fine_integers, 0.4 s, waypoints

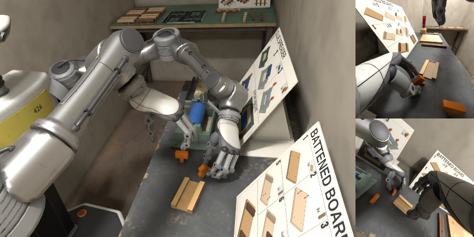R 559 13 183, 0 0 -100, 100 8 0, 61, tips 12 12 134, 25 89 136, 6 89 136, -11 90 131. L 637 80 29, -43 -40 -81, -57 81 -9, 30, tips 15 -27 134, 25 -73 135, 6 -74 136, -11 -74 131. Camera 774 -473 611, -30 76 -58, 95 30 -9
55939,1251,18316,21334,23052,21,6109,1226,1214,13419,2491,8945,13565,634,8941,13591,-1128,9030,13149,63699,7995,2871,7324,-24420,3632,3013,1477,-2738,13394,2466,-7348,13512,635,-7395,13557,-1125,-7420,13126

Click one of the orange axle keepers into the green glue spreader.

55935,1246,18321,21331,23051,23,6140,1181,1149,13421,2493,8928,13565,635,8924,13588,-1123,9044,13148,63644,8017,2879,7324,-24445,3621,2403,1527,-3138,13394,2467,-7048,13512,635,-6895,13457,-1125,-7020,13126
